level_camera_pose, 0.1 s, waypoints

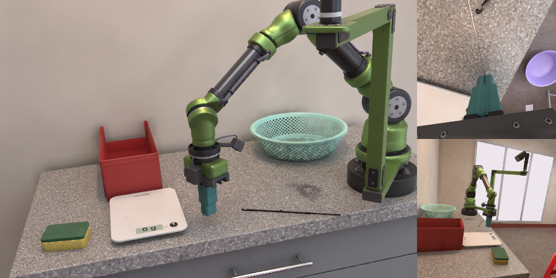R -35 492 903, -1 100 0, 69 0 -73, 1. Camera 540, -2 34 94, 100 7 0
R491623476499600500569500427001

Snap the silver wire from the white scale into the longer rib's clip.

R498623479500600500550500414005
